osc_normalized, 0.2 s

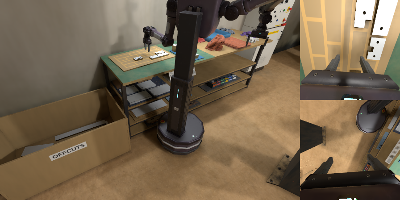R 302 -409 1138, 0 0 -100, 0 100 0, 110. L 208 596 924, 0 -1 -100, -38 -93 1, 63. Base. Camera -1298 -494 1635, 65 46 -61, 57 -82 0

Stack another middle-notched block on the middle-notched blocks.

[0.005, 0.012, 0.003, 0.000, 0.000, 0.000, -1.00, 0.003, 0.012, -0.008, -0.006, 0.002, 0.000, -0.15, -0.066, -0.179, -0.004]
